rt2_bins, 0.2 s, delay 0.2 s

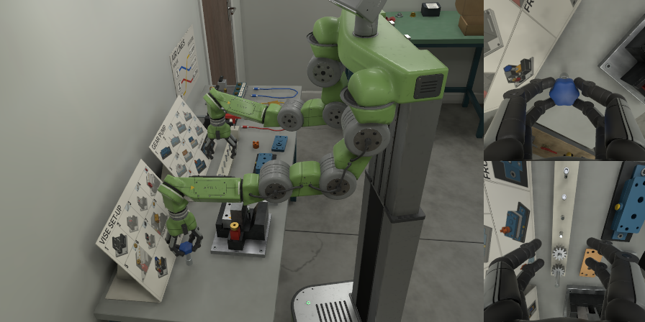R 463 -381 131, -1 1 -100, -99 14 1, 69, tips 19 -43 147, 18 43 147, -18 43 147, -18 -43 146. L 615 99 105, 0 0 -100, -94 -35 0, 27, tips 19 21 146, 18 -22 145, -18 -21 145, -18 20 145. Base. Camera 448 1146 1196, -3 -81 -59, -99 9 -7

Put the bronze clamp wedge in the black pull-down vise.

0 127 128 128 127 129 135 113 128 128 128 128 128 128 128 128 128 128 128 128 119 141 152 129 129 144 231 128 124 125 128 133 124 128 133 124 128 123 124 128 128 128
